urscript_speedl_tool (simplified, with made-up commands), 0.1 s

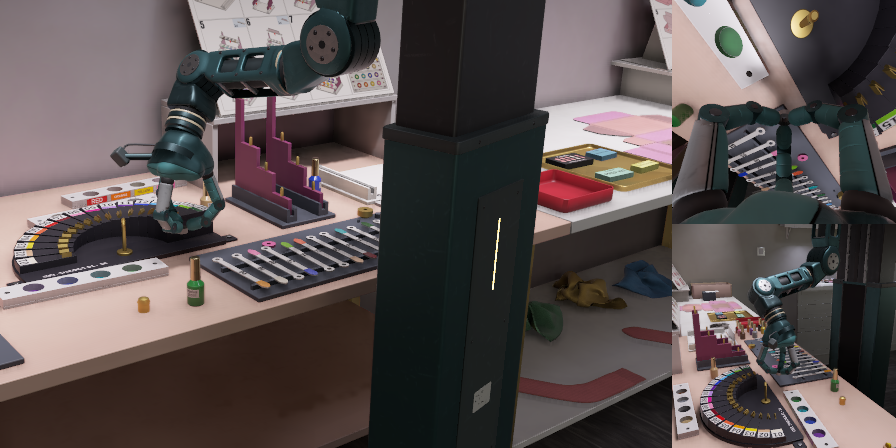R -223 511 1396, 0 100 1, 37 -1 93, 13, tips 0 -14 136, 13 7 136, -13 7 136. Base. Camera 564, 1 33 94, 100 -4 0

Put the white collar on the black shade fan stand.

speedl(in_tool([0.192, -0.061, -0.091, 0.00, 0.00, 0.00]), a=5)
rq_move(255)
set_thumb([0.000, 0.000, 0.000])
set_index([0.000, 0.000, 0.000])
set_middle([0.000, 0.000, 0.000])
set_base([0.000, 0.000, 0.00])
